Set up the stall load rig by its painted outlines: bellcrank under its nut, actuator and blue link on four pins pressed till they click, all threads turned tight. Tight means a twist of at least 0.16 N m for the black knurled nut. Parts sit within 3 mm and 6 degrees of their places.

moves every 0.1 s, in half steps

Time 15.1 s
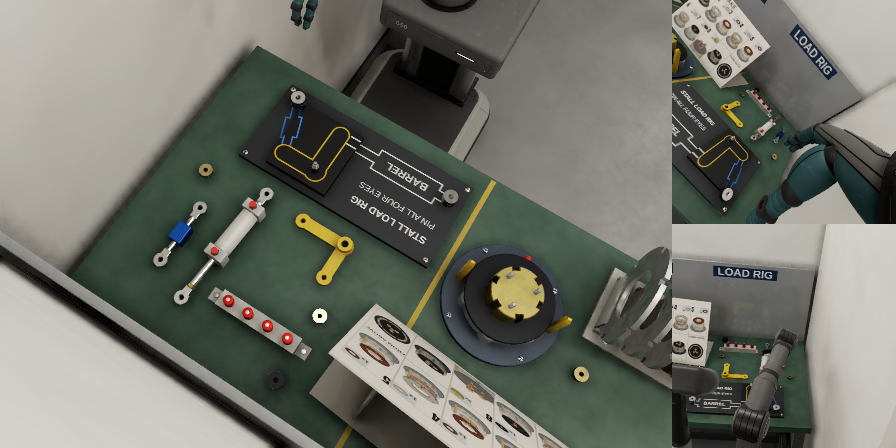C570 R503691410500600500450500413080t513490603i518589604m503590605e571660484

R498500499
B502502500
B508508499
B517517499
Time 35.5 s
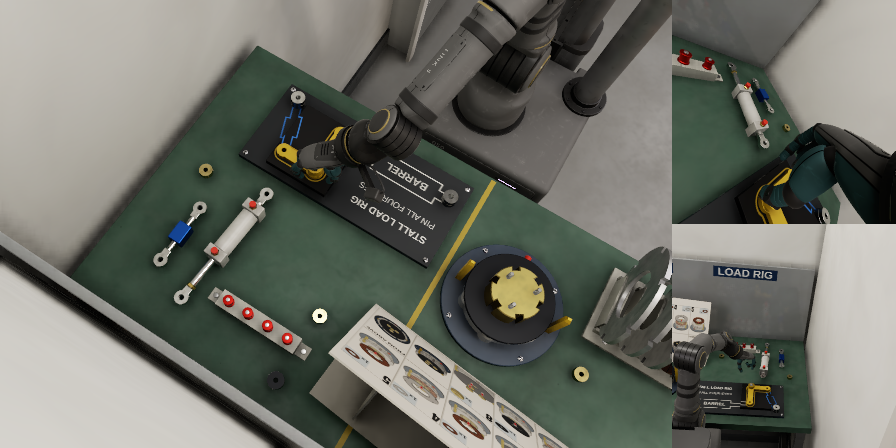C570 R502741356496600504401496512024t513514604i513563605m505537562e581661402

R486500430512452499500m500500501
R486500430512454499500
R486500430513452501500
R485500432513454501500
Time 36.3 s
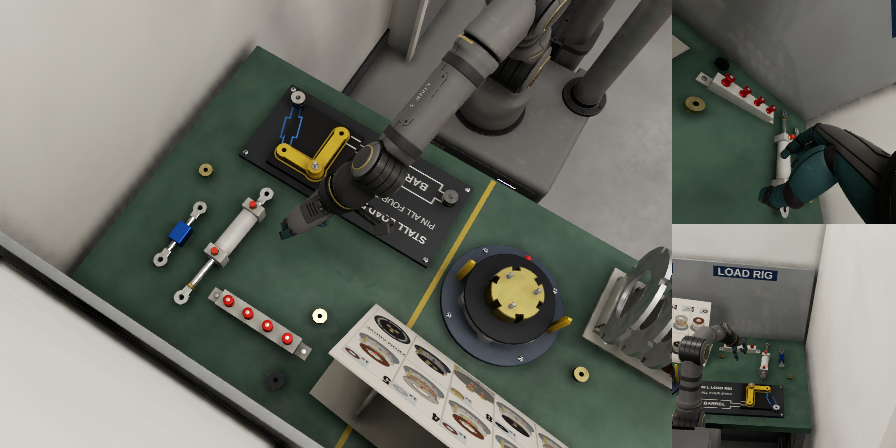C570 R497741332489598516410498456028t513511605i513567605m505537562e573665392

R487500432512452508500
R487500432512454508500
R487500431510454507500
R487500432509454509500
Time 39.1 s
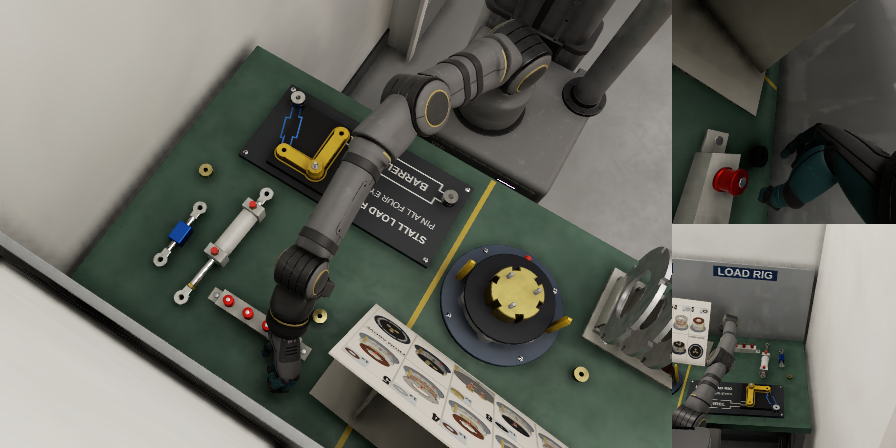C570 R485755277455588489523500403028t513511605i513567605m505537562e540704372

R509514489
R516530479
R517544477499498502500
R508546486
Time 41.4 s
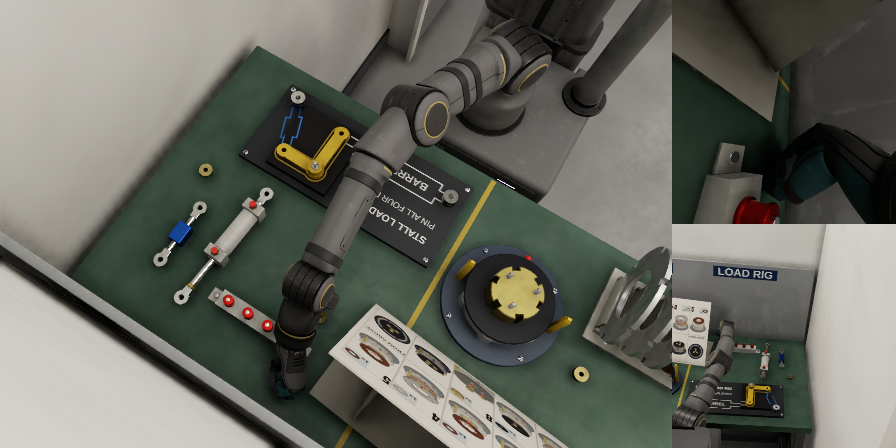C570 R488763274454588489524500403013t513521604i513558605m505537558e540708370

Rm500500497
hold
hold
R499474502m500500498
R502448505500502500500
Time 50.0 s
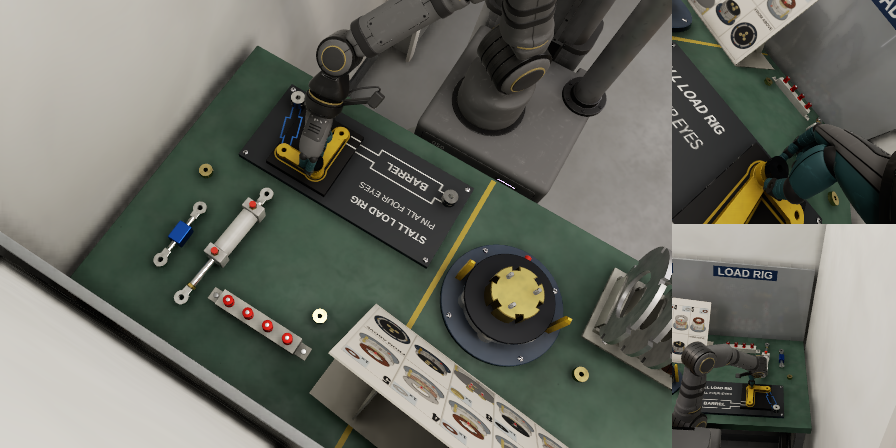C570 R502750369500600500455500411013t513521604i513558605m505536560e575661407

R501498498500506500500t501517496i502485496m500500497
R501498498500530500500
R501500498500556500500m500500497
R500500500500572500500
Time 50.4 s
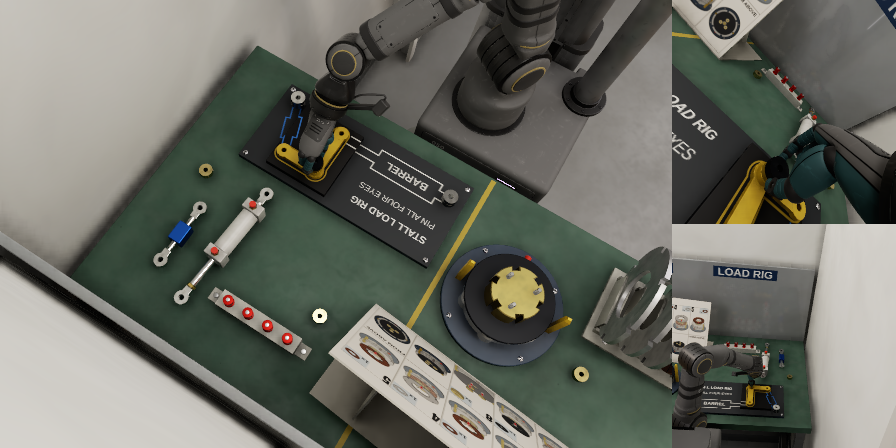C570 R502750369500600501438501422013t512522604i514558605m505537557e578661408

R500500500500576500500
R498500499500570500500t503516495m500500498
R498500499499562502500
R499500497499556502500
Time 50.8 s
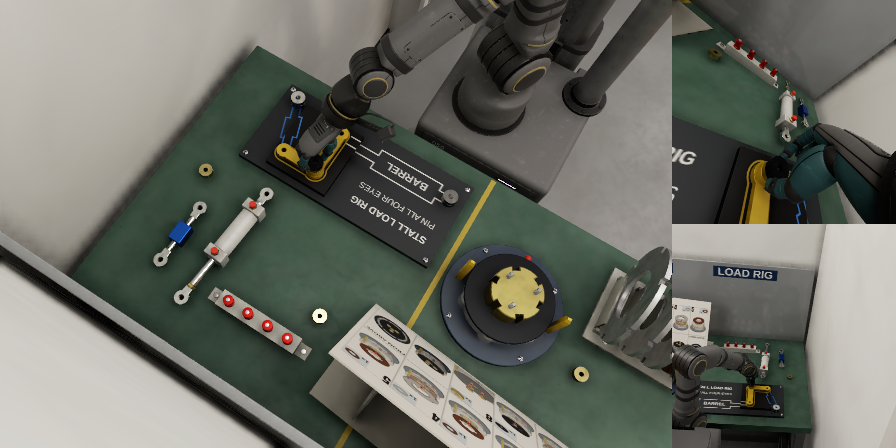C570 R502751369500600501412501452012t512522604i514559605m505537555e583660409

R499500497500554500500t503515496m500501498
R498500499500556500500
R498500499500560500500
R498500499500568500500
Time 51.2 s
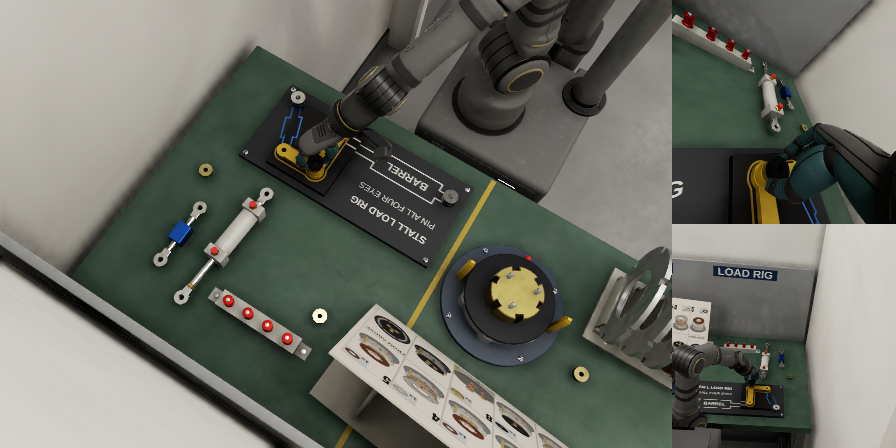C570 R502751369501600500401501484013t511522604i514559605m505538553e585660408

R496500498499576502500
R496498498499584502500t505515496
R496498500501588503500
R496500500502590501500
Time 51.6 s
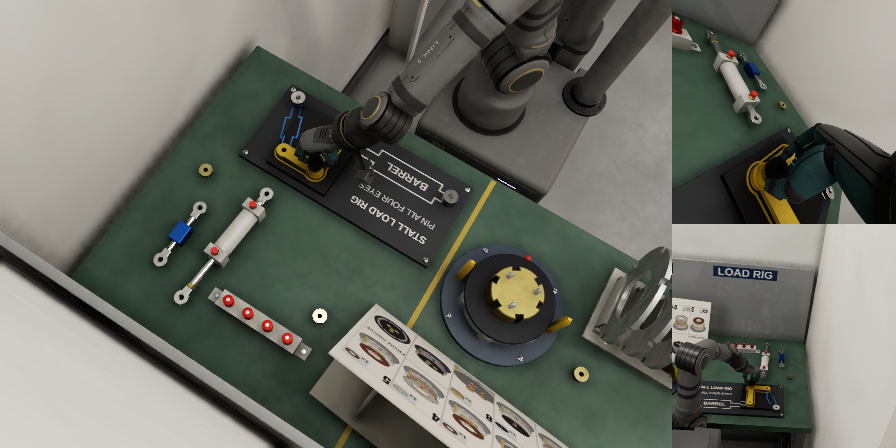C570 R502750369500600500405500532013t512521605i514558605m505538553e580661405

R498500499502590501500
R498500499500590500500
R498500499500588500500
R498500499501576498500
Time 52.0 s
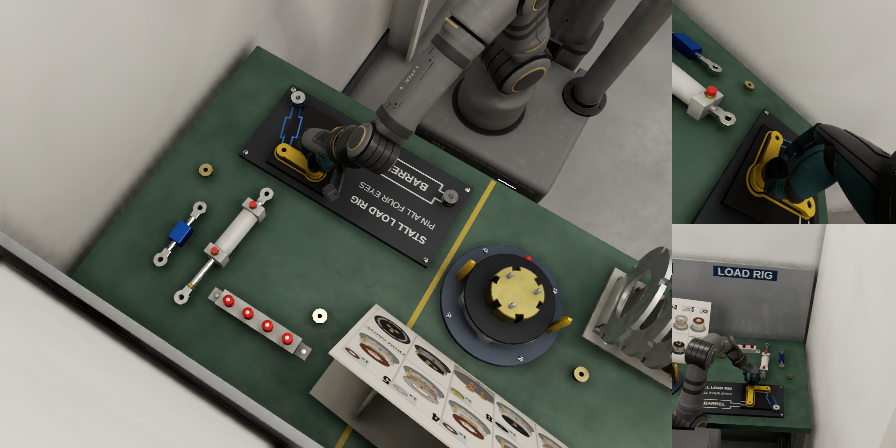C570 R502750369499600500433500575014t512521605i514558605m505538553e571663400

R498500499501548498500
Rt505517495i501486496
hold
hold
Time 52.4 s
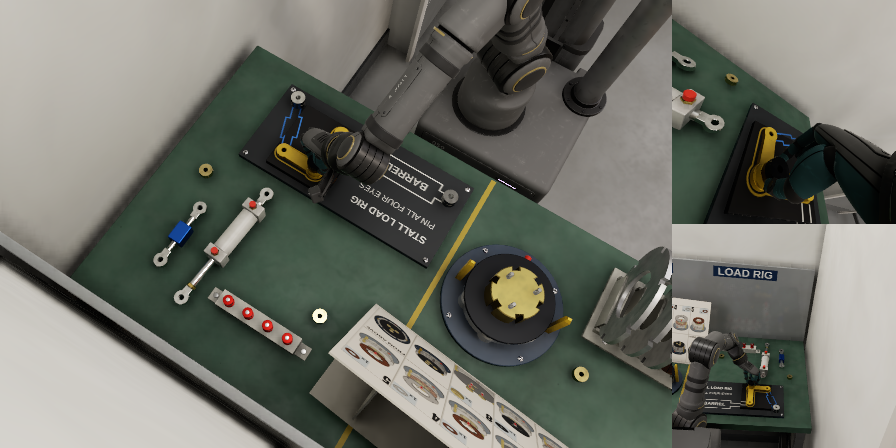C570 R502751369500600500445500583013t513521605i513558605m505538553e567665397

Rt501517496i502484496
Rt500503499i501497499m500500501
Rt500495500i501505500m500500502
Rt497496500i504504500m500500503
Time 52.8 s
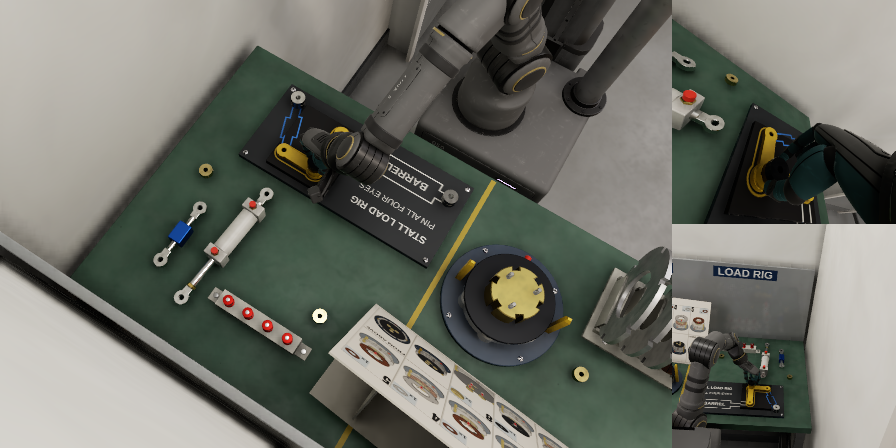C570 R502750369500600500445500584017t512518605i513560605m505537554e567665397

Rt491499500i509501500
Rt486504500i514496500m500500502
Rt486507500i513493500
Rt493509500i506492500m500500501
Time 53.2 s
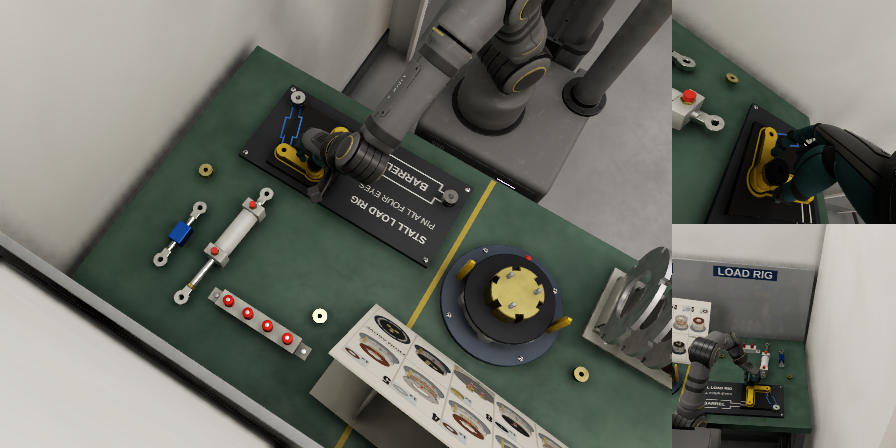C570 R502750369500600500445500584012t497522605i528556605m505537556e567665397

Rt504513500i498488498m500500501
Rt512516499i492484496
Rt513517498i491485495m500500501
Rt515511499i492488495
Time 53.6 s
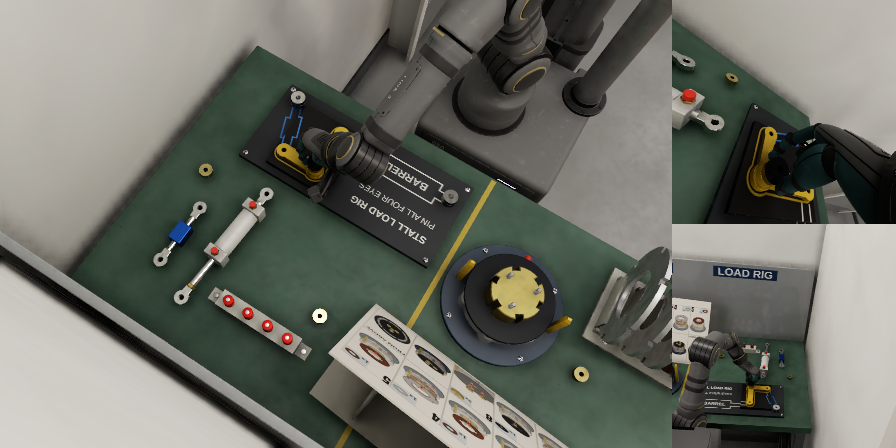C570 R502751369500600500445500584004t499527605i527551605m505537557e567665397

Ri492488495
Rt515512497i492487494
Rt515514496i492487494
Rt515515495i493486494m500500501
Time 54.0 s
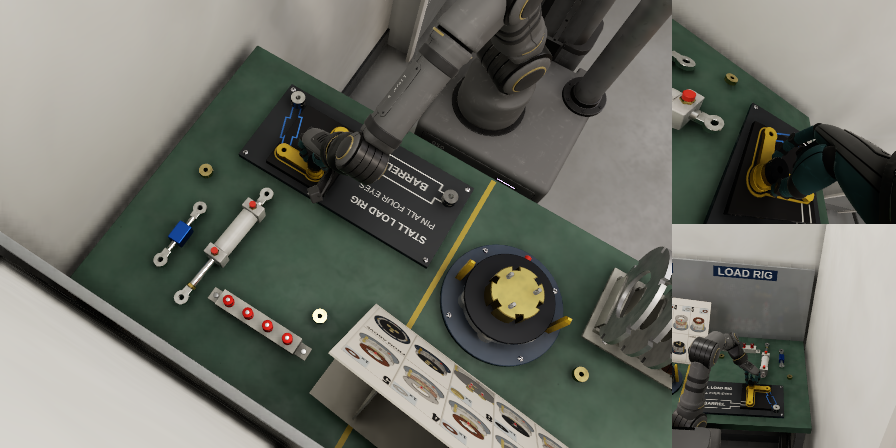C570 R502751369500600500445500584011t504523605i521555605m505537558e567665397

Rt514517494i494485494
Ri495484494
Rt511519494
hold
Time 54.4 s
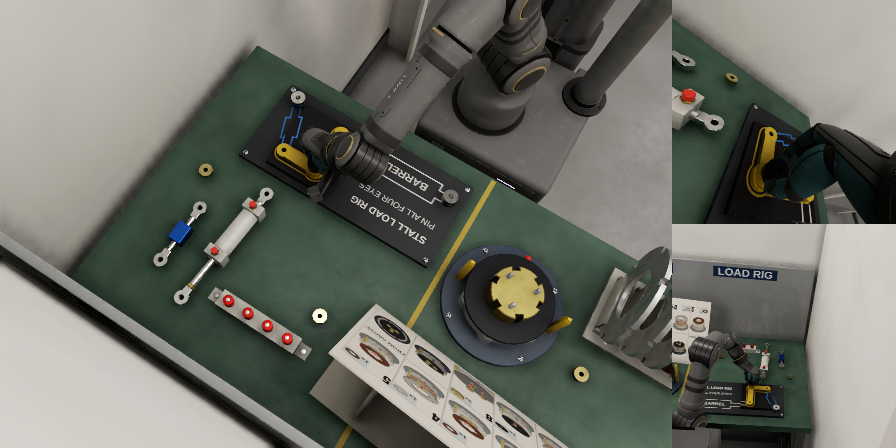C570 R502751369500600500445500584014t513520605i513557605m505537559e567665397

Rt503499499i499503500
Rt501496499i499505500
Rt498496500i500505500
Rt492499500i506502500
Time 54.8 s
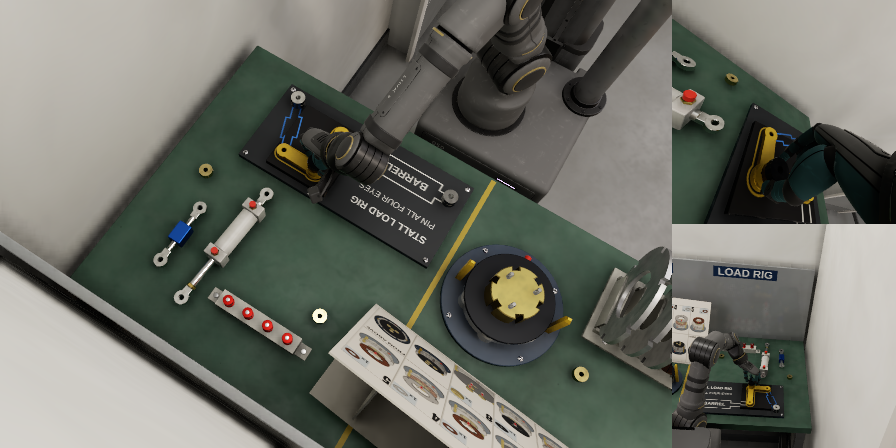C570 R502750369500600500445500584019t514517605i512561605m505537559e567665397

Rt486503500i513497500
Rt484507500i516493500
Rt489508500i510492500
Rt499511500i501490499
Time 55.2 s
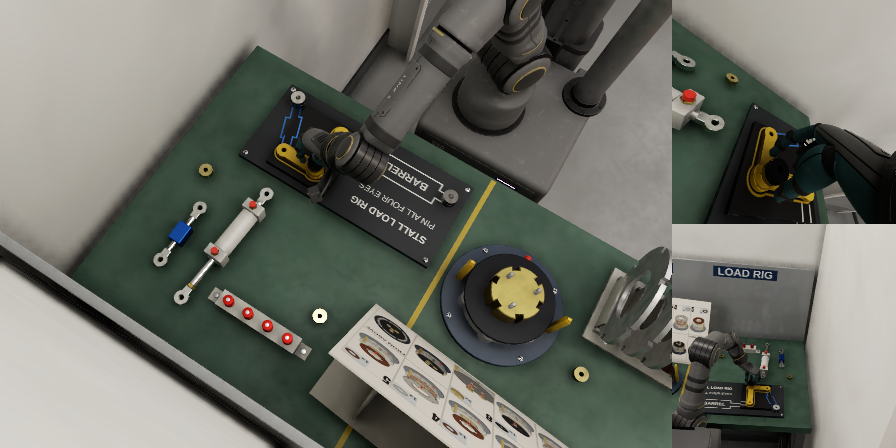C570 R502751369500600500445500584010t496523605i529555605m505537559e567665397

Rt509515499i493486497
Rt513517498i491484495
Rt515511499i493488495
Ri493488495
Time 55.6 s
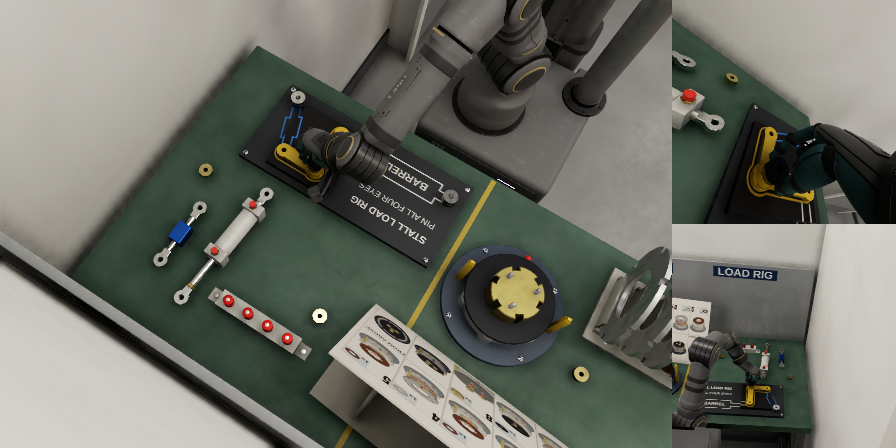C570 R502751369500600500445500584006t500526605i526552605m505537559e567665397

Rt515512498
Rt514513496i492487494
Rt514515495
Rt514516495i494485494
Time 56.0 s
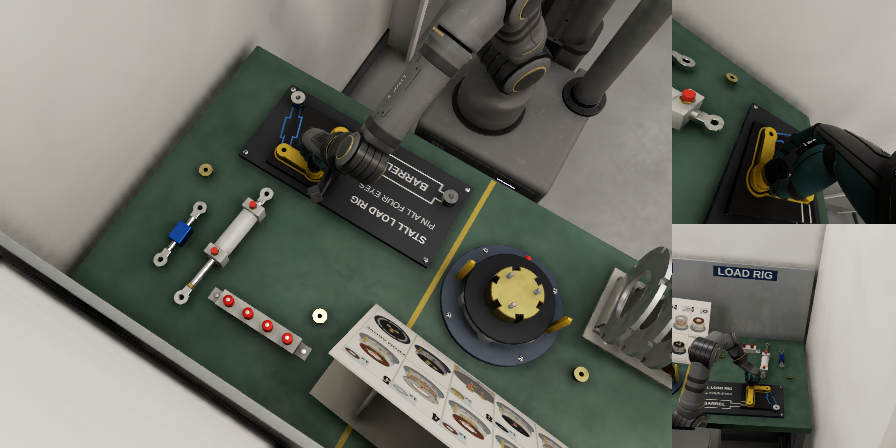C570 R502751369500600500445500584011t506522605i520555605m505537559e567665397

Rt513518494i495484494
hold
hold
Rt503500499i497502500
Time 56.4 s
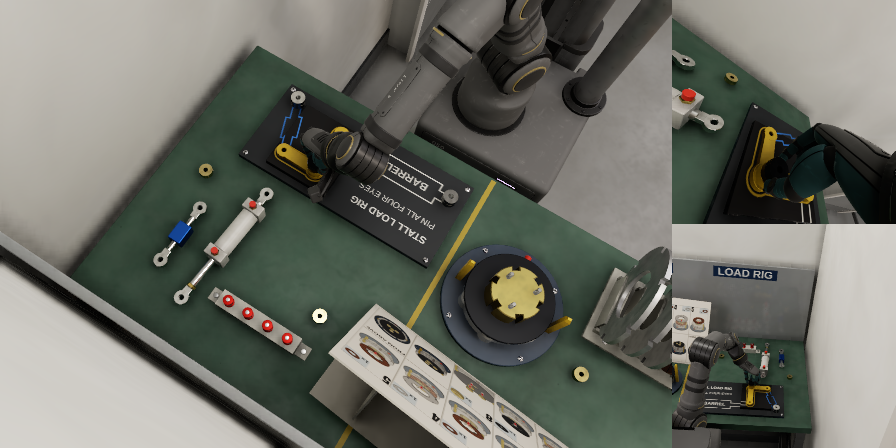C570 R502751369500600500445500584014t513520605i513557605m505537559e567665397

Rt502497499i498505500
Rt501496500i499505500
Rt496498500i504503500
Rt489501500i511499500
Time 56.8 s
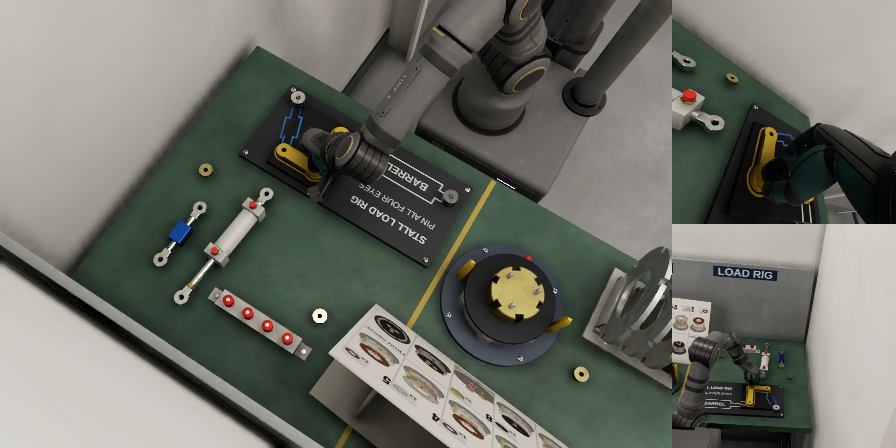C570 R502750369500600500445500584020t511517605i515562605m505537559e567665397

Rt484506500i515495500
Rt486508500i513493500
Rt495510499i505491499
Rt505514499i496487497
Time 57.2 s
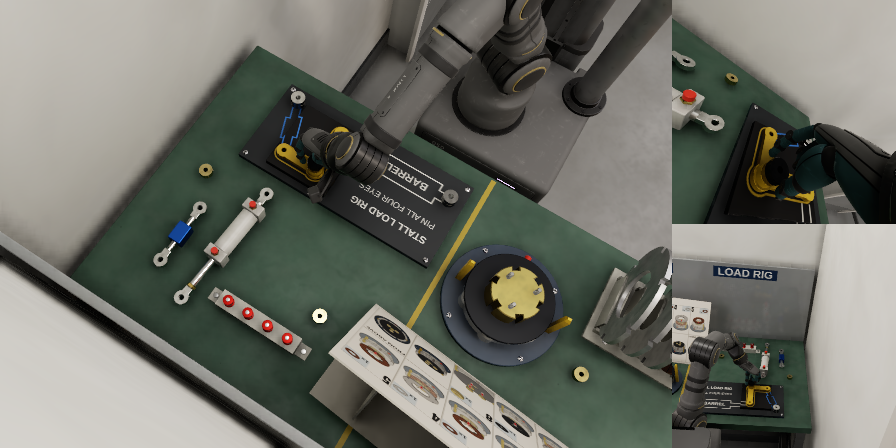C570 R502751369500600500445500584007t497526605i528553605m505537559e567665397

Rt512516498i491484495
Rt515511499
Rt515511499
Rt515511498i493488495
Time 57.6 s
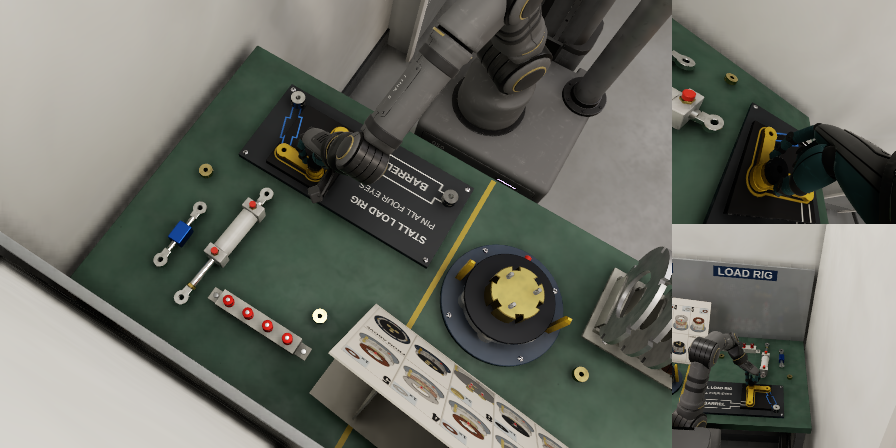C570 R502750369500600500445500584007t501525605i526552605m505537559e567665397

Rt514513497i492487495
Rt514514496i492487494
Rt514516495i493486494
Ri494485494
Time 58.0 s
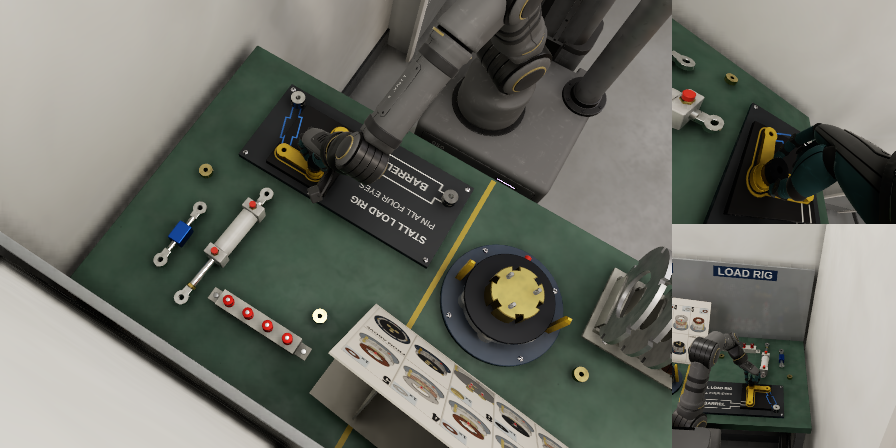C570 R502751369500600500445500584012t506522605i519556605m505537559e567665397

Rt512518494
Rt511519494i498483495
Rt505501499i497501500
Rt503498499i498503500
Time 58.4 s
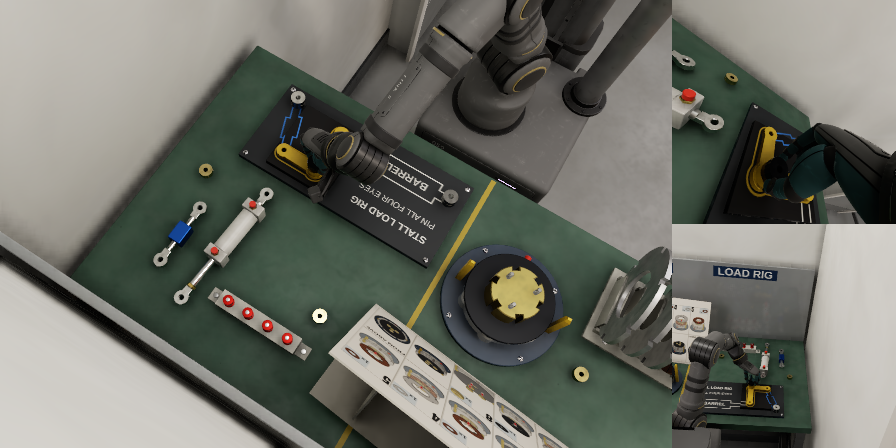C570 R502751369500600500445500584015t513520605i513559605m505537559e567665397

Rt501496500i498505500
Rt498497500i501503500
Rt492499500i508501500
Rt486504500i514496500
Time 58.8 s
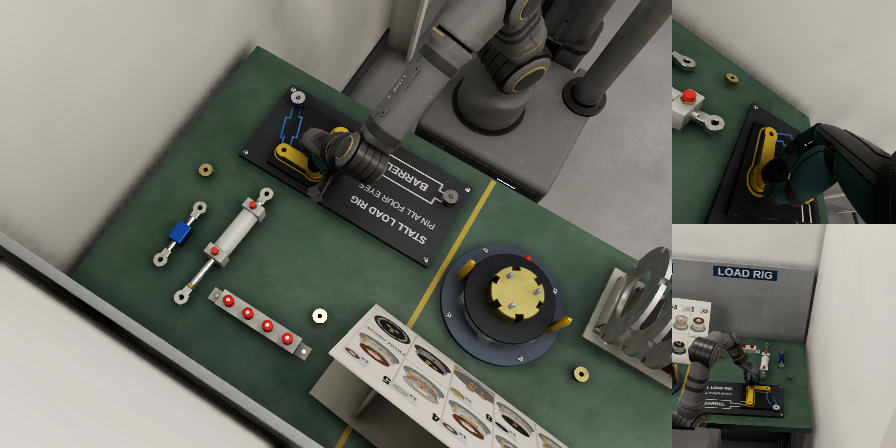C570 R502750369500600500445500584020t508517605i517562606m505537559e567665397

Rt485508500i515493500
Rt491509499i509492499
Rt501512499i500489498
Rt510515499i492485496
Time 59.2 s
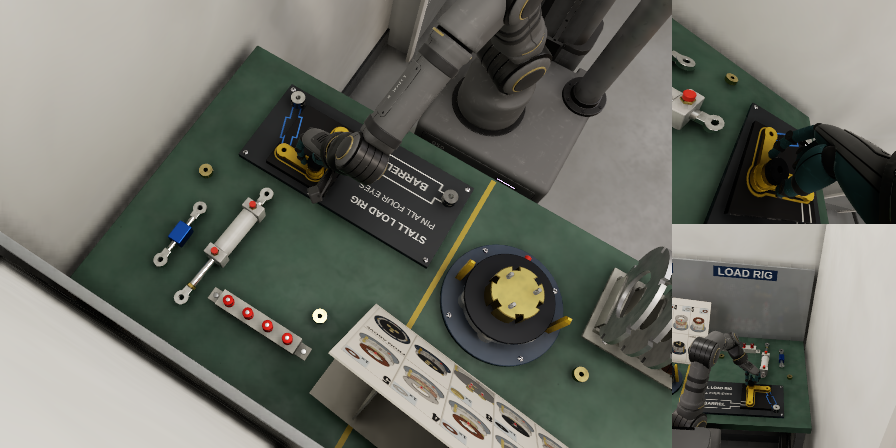C570 R502751369500600500445500584005t498526604i528551605m505537559e567665397

Rt513516498i491484495
Rt515511499i493488496
Ri493488496
Rt515512498i492488495
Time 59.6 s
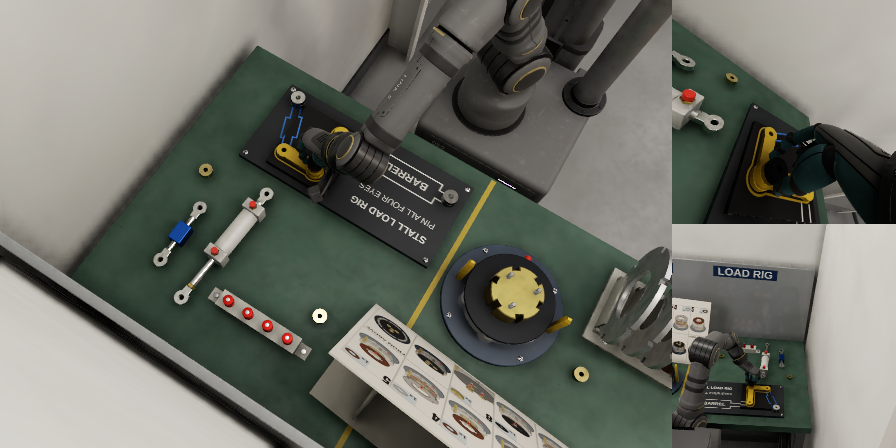C570 R502750369500600500445500584006t501525605i526552605m505537559e567665397

Rt514513496i491487494
Rt514515495
R498502499t514517495i494485494
Rt512518494i495484494
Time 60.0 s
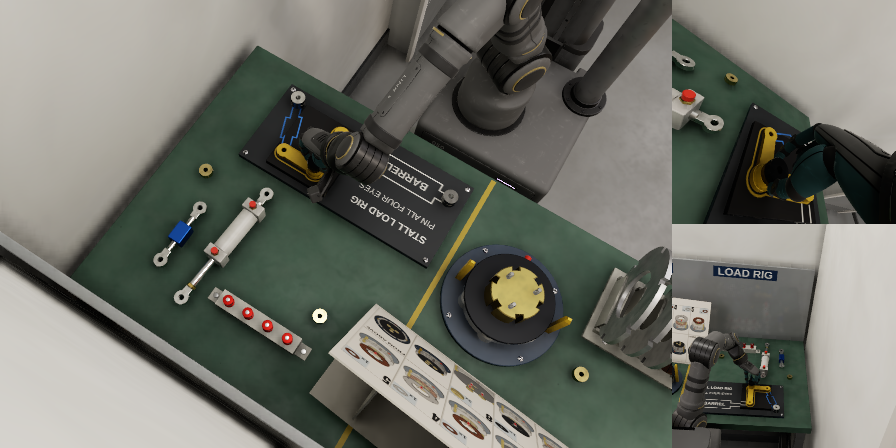C570 R502751369500600500445500584013t508521605i518556606m505537559e567665397

Rt511519494
hold
Rt502499499i498502500
Rt500496499i499505500
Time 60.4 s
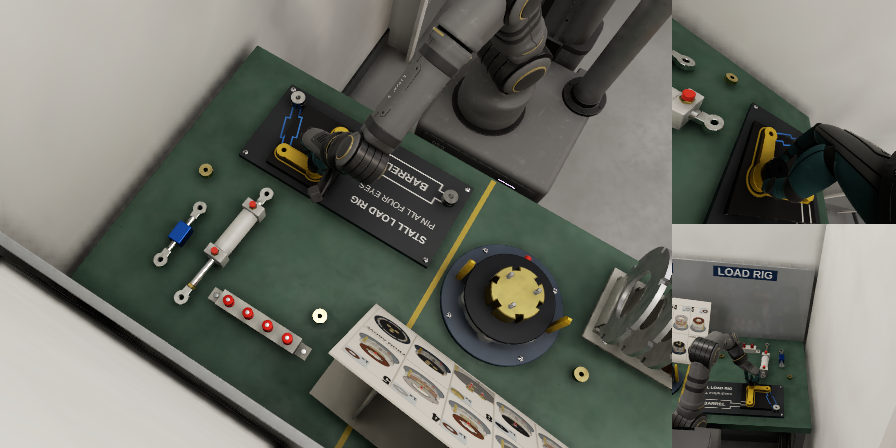C570 R502751369500600500445500584016t514519605i512558605m505537559e567665397

Ri500505500
Rt494498500i505503500
Rt487502500i512499500
Rt484506500i516494500
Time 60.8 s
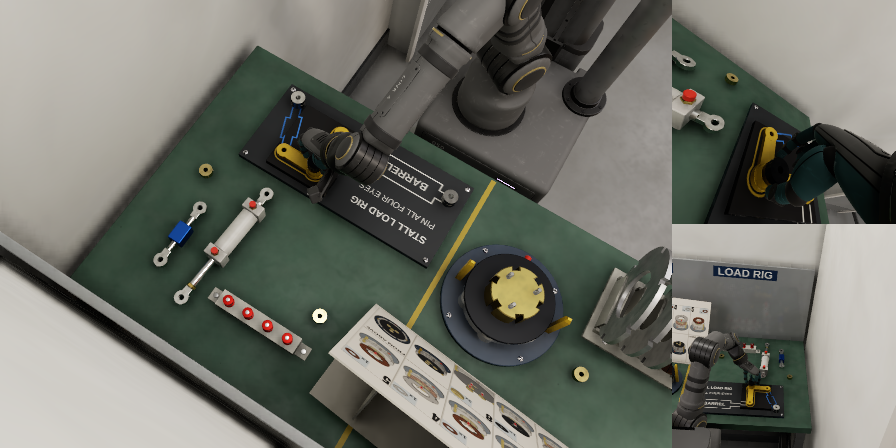C570 R502751369500600500445500584019t505518605i521561605m505537559e566665397

Rt488509500i512492500
Rt497510500i504490499
Rt507514499i495486497
Rt513517498i491484495
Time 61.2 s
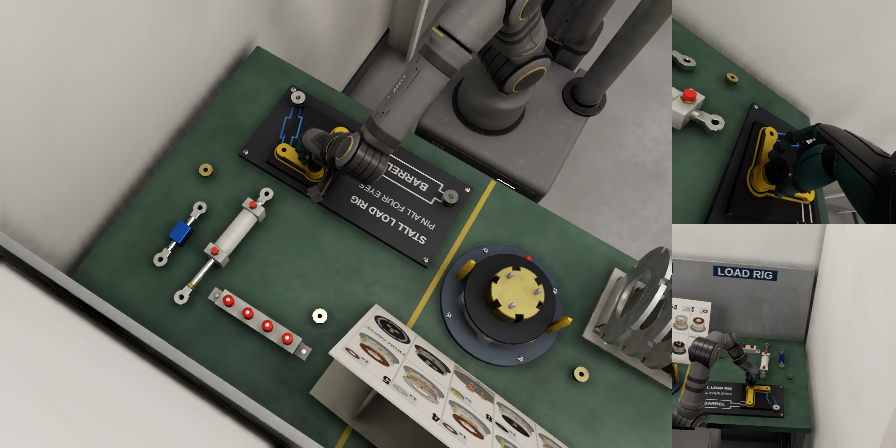C570 R502751369500600500445500584004t498526605i527550605m505537559e566665397

Rt515512499
Ri492488495
Rt514512498i491488495
Rt514513497
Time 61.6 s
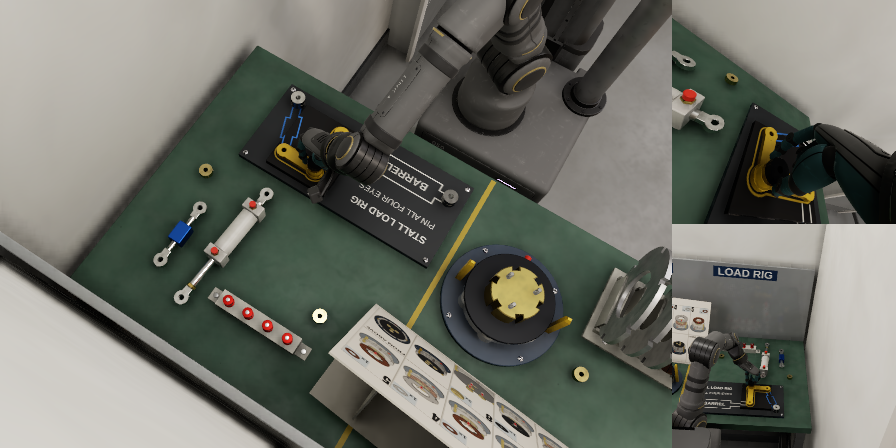C570 R502751369500600500445500584008t502524605i524553605m505537559e567665397

Rt514515495i492487494
Rt514517495i493486494
Rt513518494
Ri496484494
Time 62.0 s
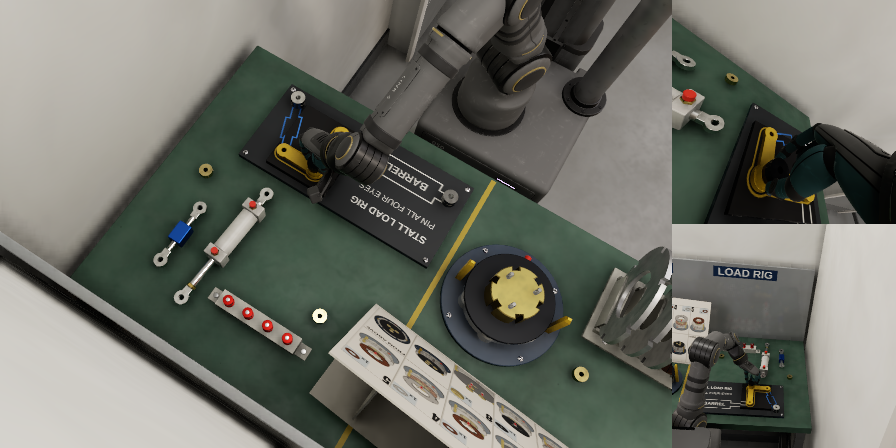C570 R502751369500600500445500584014t510520605i516556606m505537559e566665397

Rt509520493
Rt503501499i497501500
Rt501498499i499504500
Rt500497500i499505500
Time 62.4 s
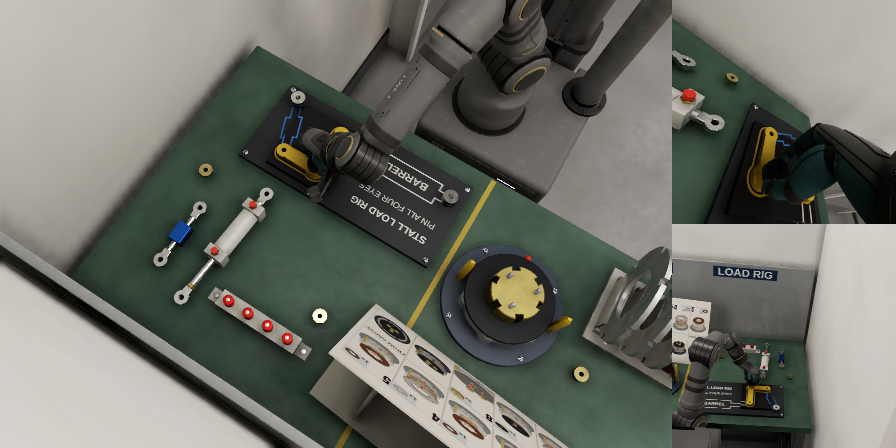C570 R502751369500600500445500584016t514519605i512559605m505537559e566665397

Rt497498500i503503500
Rt489500500i509500500
Rt484504500i514496500
Rt485508500i514493500
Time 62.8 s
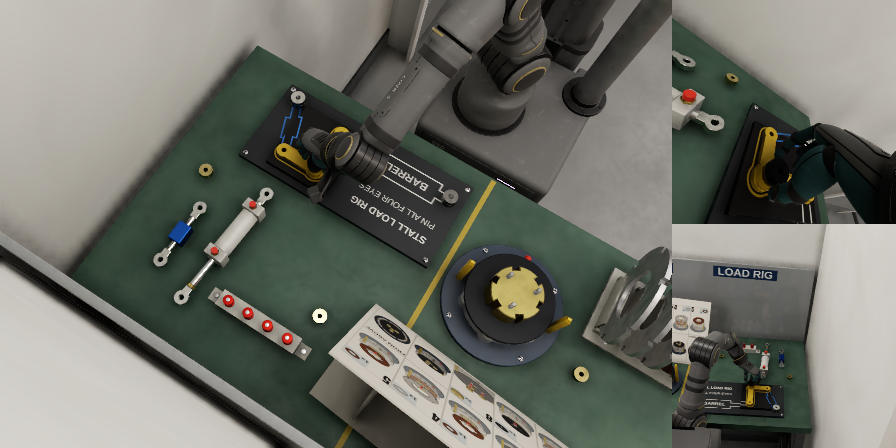C570 R502751369500600500445500584018t504518605i521560606m505537559e566665397

Rt493509499i507492499
Rt504513500i499488498
Rt511516499i492484496
Rt513517498i491485495
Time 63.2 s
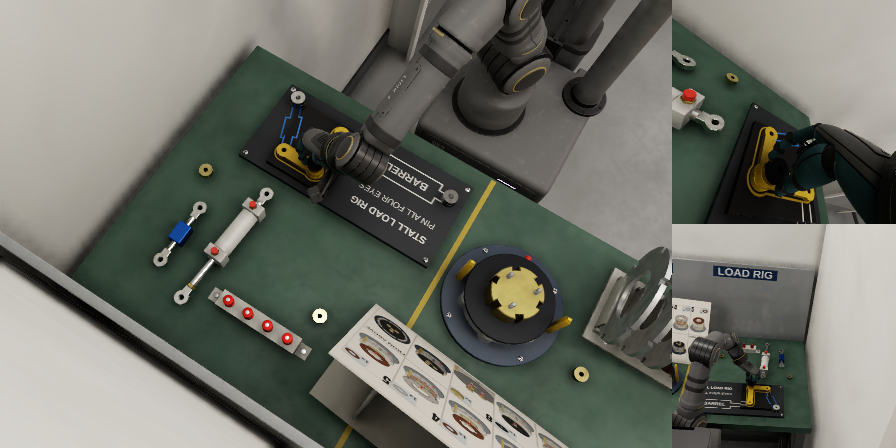C570 R502751369500600500445500584005t499527605i527551605m505537559e566665397

Rt515511499i492488496
Rt515511498
Rt515512497i493487494
Rt515514496i493487494
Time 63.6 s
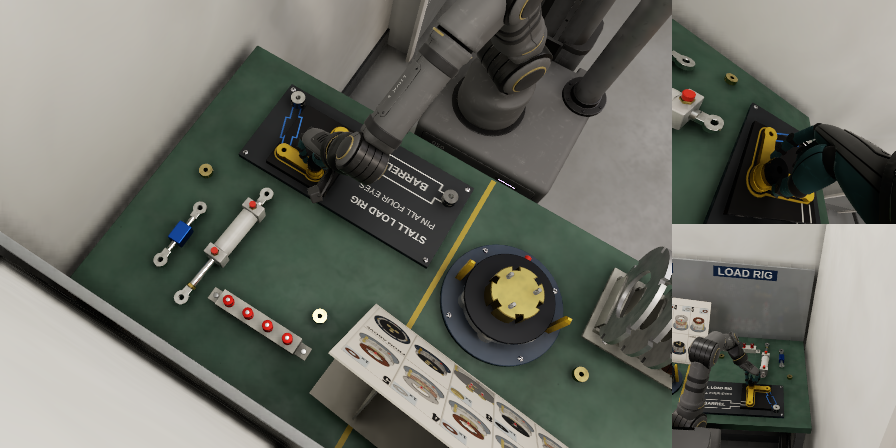C570 R502751369500600500445500584009t503523605i523553605m505537559e567665397

Rt514516495i493487494
Rt514517494i494486494
Ri495485494
Rt511519494i496484494
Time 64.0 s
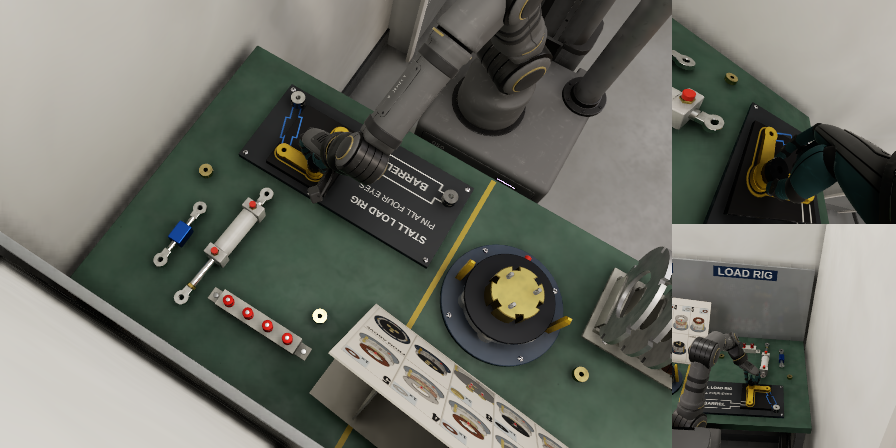C570 R502751369500600500445500584013t510521605i516556605m505537559e567665397

hold
Rt503499500i497503500
Rt502496499i499506500
Rt499496499i500505500
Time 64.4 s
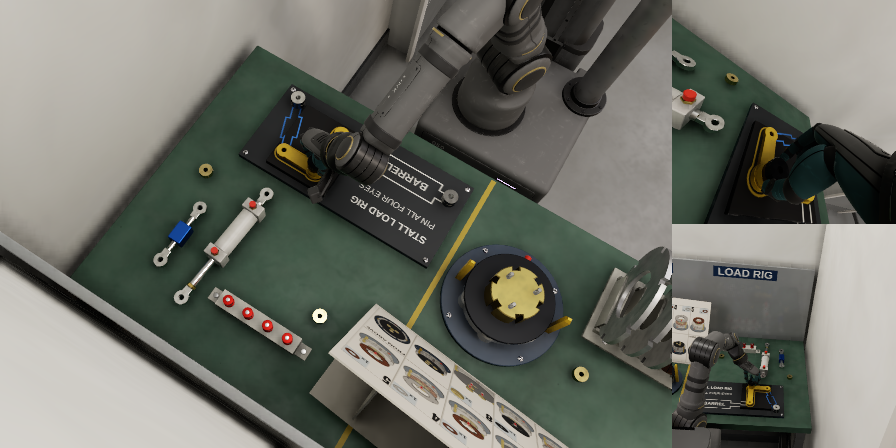C570 R502751369500600500445500584018t514518605i512561605m505537559e566665397

Rt493498500i507502500
Rt486503500i513497500
Rt484507500i516493500
Rt489509500i510492500
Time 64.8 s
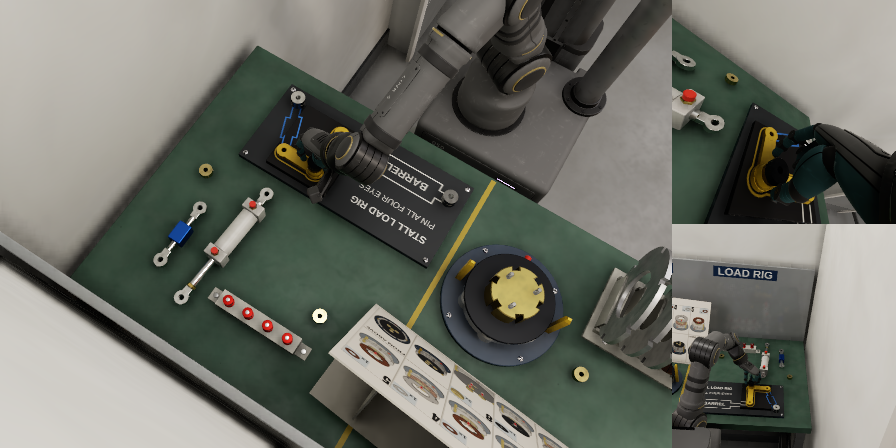C570 R502751369500600500445500584014t499520605i527558605m505537559e566665397

Rt499511500i501490499
Rt509515499i493486496
Rt513517498i491484495
Rt515511499i493488496
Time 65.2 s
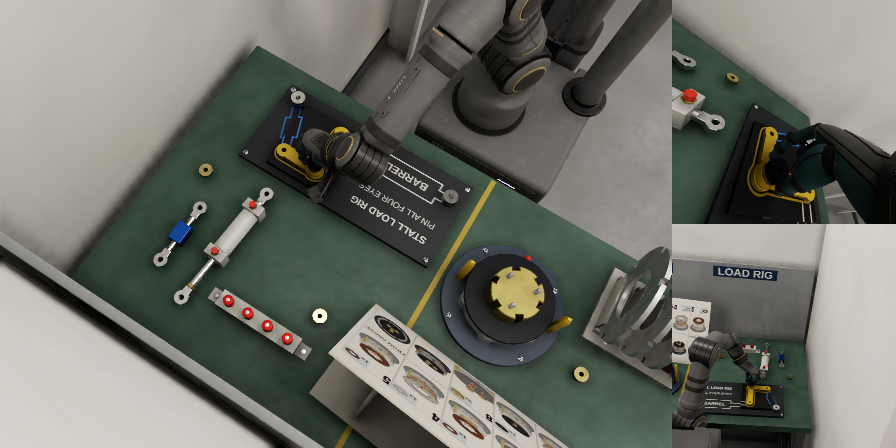C570 R502751369500600500445500584005t499527605i526551605m505537559e566665397

Rt515511499i493488496
Rt515512498i493488495
Rt514514496i492487494
Rt514515495i492487494
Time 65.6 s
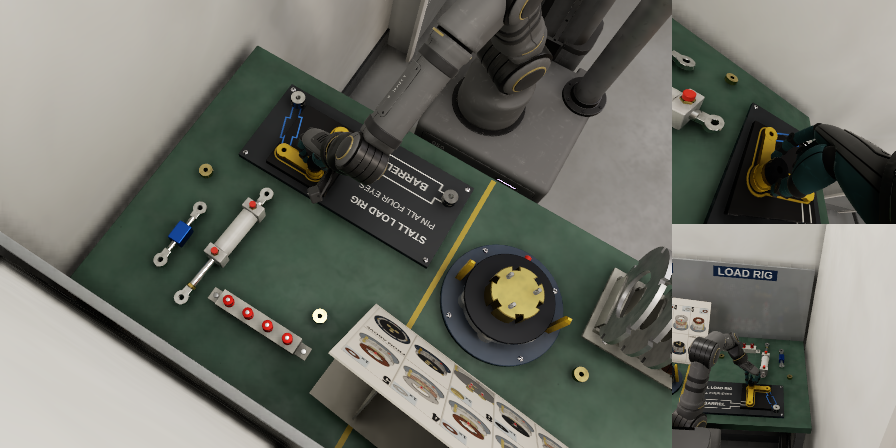C570 R502751369500600500445500584010t504523605i522554605m505537559e567665397

Rt514517494i493486494
Ri495485494
Rt511519494i497484495
Rt509520494
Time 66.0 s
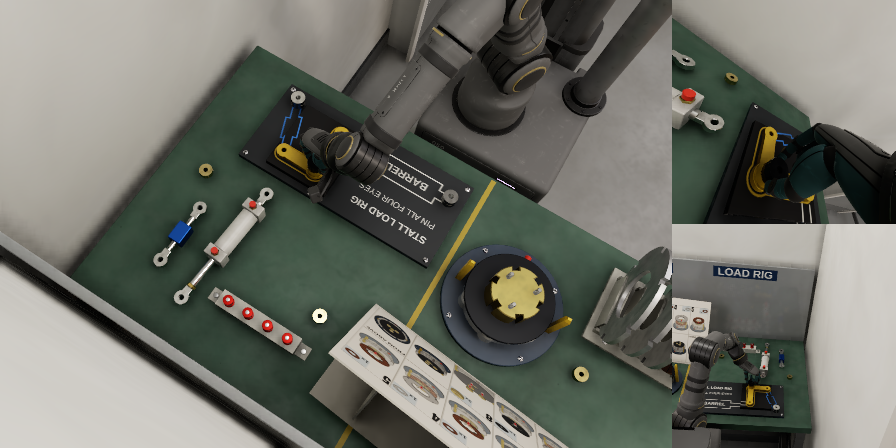C570 R502751369500600500445500584014t512520605i515557605m505537559e566665397

Rt503500499i497502500
Rt501497500i497505500
Rt501496499
Rt496498500i503503500
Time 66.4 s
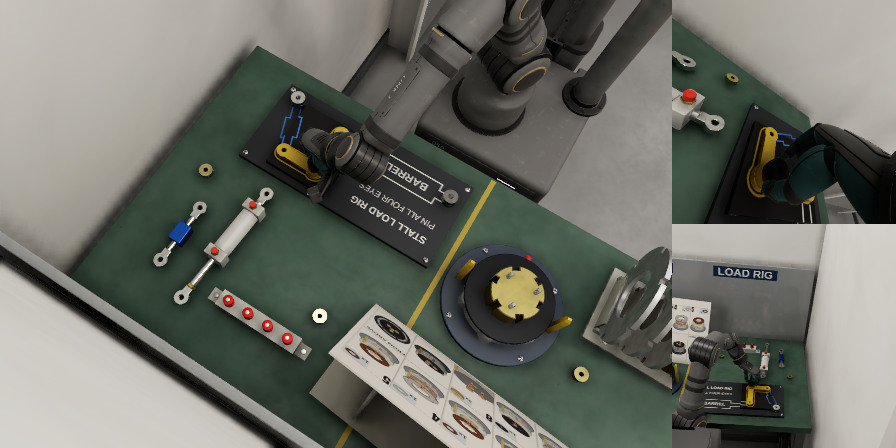C570 R502751369500600500445500584019t514517605i512561606m505537559e566665397

Rt489501500i511499500
Rt484506500i515495500
Rt486508499i513493499
Rt494510500i505491499
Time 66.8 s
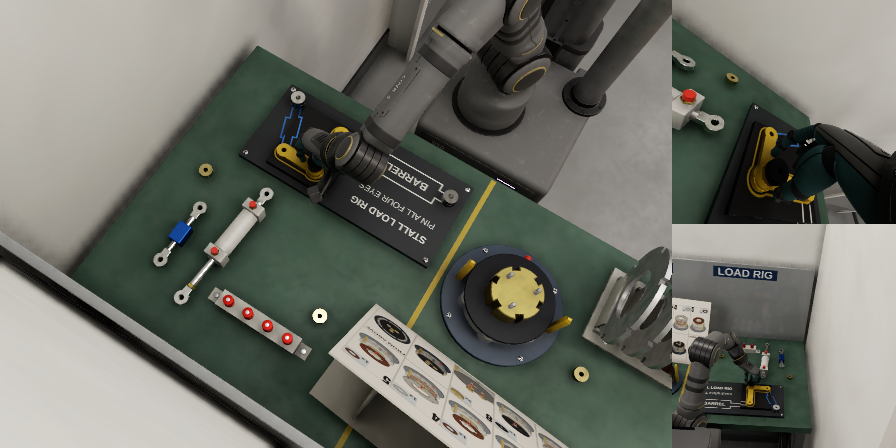C570 R502751369500600500445500584011t497523604i528556605m505537559e566665397

Rt505513500i497487498
Rt512516499i491484496
Rt515512500
Rt515511499
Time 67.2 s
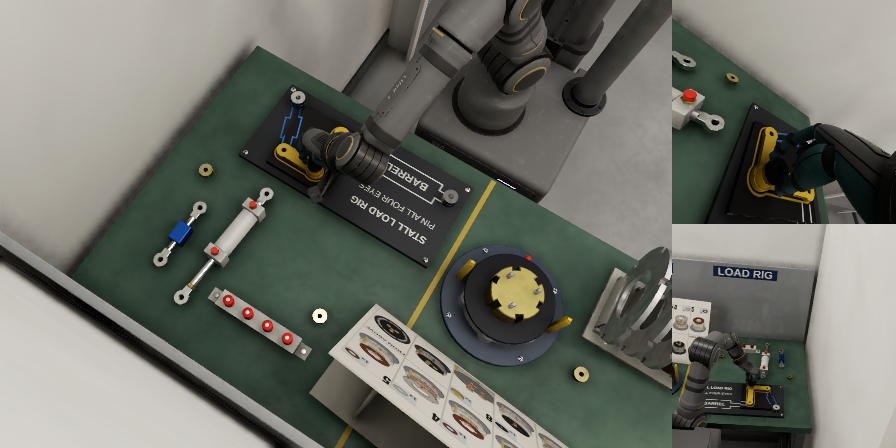C570 R502751369500600500445500584006t500526605i525552606m505537559e567665397

Rt515511498i493488495
Rt514513497i493487494
Rt514515496i493487494
Rt514516495i494486494
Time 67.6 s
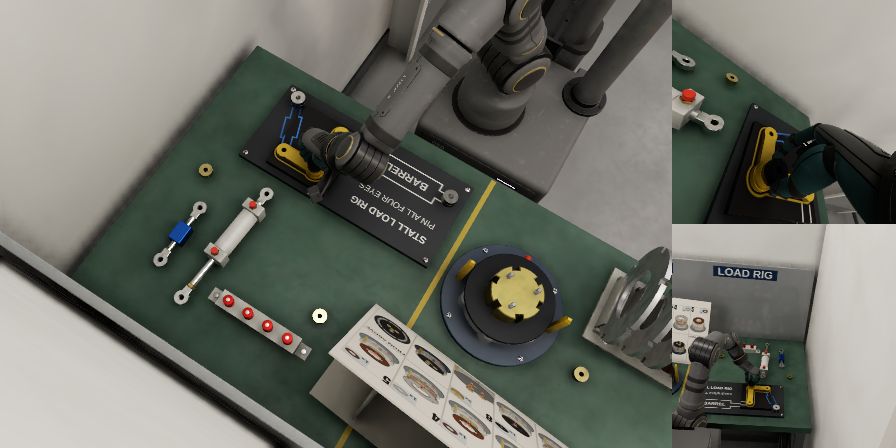C570 R502751369500600500445500584010t504523605i522554605m505537559e567665397

Rt513517494i494485494
Rt512519494
Ri497483494
Rt504501499i497501500
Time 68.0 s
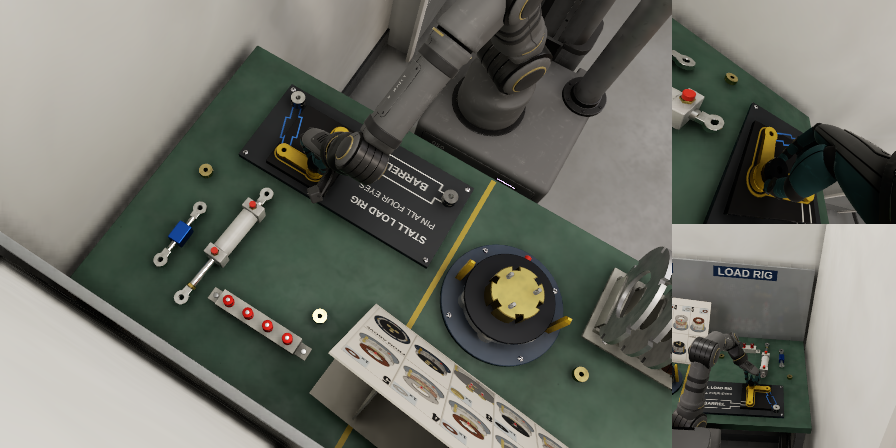C570 R502751369500600500445500584014t513520605i513557605m505537559e567665397

Rt502498499i498504500
Rt501496499i499505500
Rt498497500i502503500
Rt491499500i508501500
